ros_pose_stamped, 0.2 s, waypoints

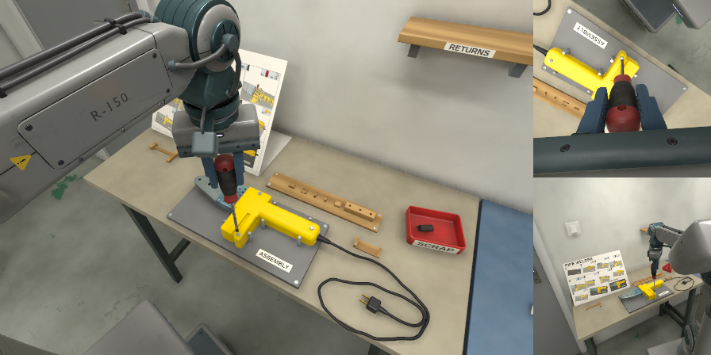R 373 71 226, -1 0 -100, -77 64 0, 31. Camera 192 -193 567, 49 46 -74, 67 -74 -3
pose: {position: {x: 0.3730, y: 0.0705, z: 0.2256}, orientation: {x: 0.422, y: -0.906, z: 0.000, w: 0.005}}
gripper: {position: 0.0309}

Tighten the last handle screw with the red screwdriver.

pose: {position: {x: 0.3748, y: 0.0693, z: 0.2255}, orientation: {x: 0.656, y: -0.755, z: -0.002, w: 0.002}}
gripper: {position: 0.0216}
